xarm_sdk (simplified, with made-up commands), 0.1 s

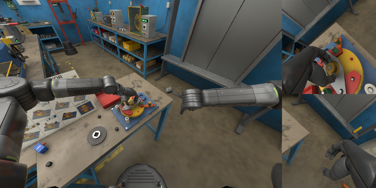R 400 -253 113, 0 0 -100, 75 -67 0, 31, tips 15 24 124, 24 70 126, 6 70 125, -10 40 66, -21 39 60. L 479 63 91, 0 0 -100, -62 79 1, 34, tips 15 -23 124, 24 -72 125, 7 -71 126, -10 -40 65, -21 -39 59. Base. Head 0 45. Camera 74 0 579, 70 0 -71, 0 -100 0
right.set_servo_cartesian([399.9, -253.0, 113.0, -180.0, 0.3, 48.2])
right.set_gripper_position(273)
right.move_thumb(14.6, 24.1, 124.2)
right.move_index(24.1, 70.2, 125.9)
right.move_middle(5.8, 69.8, 125.2)
right.move_ring(-9.8, 40.3, 66.0)
right.move_little(-21.5, 39.3, 59.8)
left.set_servo_cartesian([478.8, 62.7, 90.8, 179.7, -0.1, -141.9])
left.set_gripper_position(300)
left.move_thumb(14.7, -22.6, 124.3)
left.move_index(23.7, -71.7, 125.5)
left.move_middle(6.6, -71.5, 125.7)
left.move_ring(-9.5, -40.2, 65.4)
left.move_little(-20.9, -38.8, 59.0)
base.move(0.0, 0.0, 0.0)
head.move(-0.1, 45.0)

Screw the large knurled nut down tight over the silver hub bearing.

right.set_servo_cartesian([399.8, -253.4, 113.8, -180.0, 0.2, 48.2])
right.set_gripper_position(278)
right.move_thumb(14.1, 23.9, 124.7)
right.move_index(24.0, 70.2, 125.9)
right.move_middle(5.8, 69.4, 125.1)
right.move_ring(-9.9, 40.3, 66.0)
right.move_little(-20.9, 39.5, 59.1)
left.set_servo_cartesian([478.9, 61.3, 91.8, 180.0, 0.2, -123.4])
left.move_thumb(14.6, -22.8, 124.3)
left.move_ring(-9.5, -40.2, 64.9)
left.move_little(-20.6, -38.9, 59.3)
